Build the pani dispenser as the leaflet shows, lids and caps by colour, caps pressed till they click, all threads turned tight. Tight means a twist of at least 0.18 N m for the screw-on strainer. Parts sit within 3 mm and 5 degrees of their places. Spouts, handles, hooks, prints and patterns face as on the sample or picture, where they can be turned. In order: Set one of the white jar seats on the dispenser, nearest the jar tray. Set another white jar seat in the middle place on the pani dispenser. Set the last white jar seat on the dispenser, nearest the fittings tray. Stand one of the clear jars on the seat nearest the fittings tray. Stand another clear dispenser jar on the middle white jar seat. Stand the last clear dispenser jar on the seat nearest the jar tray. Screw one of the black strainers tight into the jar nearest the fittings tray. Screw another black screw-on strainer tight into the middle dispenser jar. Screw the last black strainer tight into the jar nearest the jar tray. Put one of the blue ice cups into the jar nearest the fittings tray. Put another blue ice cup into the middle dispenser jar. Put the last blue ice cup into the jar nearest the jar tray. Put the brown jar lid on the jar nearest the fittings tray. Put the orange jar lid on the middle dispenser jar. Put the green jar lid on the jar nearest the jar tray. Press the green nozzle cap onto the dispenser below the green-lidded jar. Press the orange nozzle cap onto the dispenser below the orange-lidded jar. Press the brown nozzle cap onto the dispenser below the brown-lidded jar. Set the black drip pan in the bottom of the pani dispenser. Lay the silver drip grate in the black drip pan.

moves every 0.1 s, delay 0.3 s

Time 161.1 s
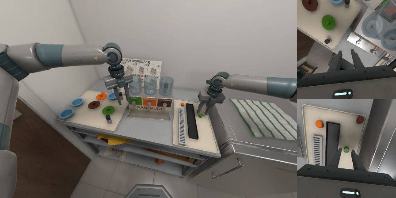C542 R591634367500600500598500479040e641545302 L460600360500600501583500555038e380529330 E502542

L471519492500477500500
L472518494500476500500
L473517495500476500500
L475516496500476500500
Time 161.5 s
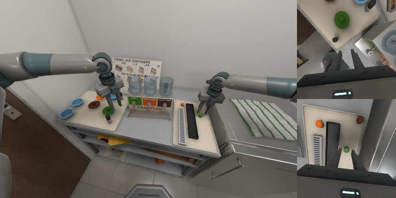C542 R591634367500600500598500479040e641545302 L449608357500600500564499577038e371533324 E502542

L476516497500477500500e485509487
L478517498500477500503e487506488
L481517499500480500500e489507490
L486516499500484500500
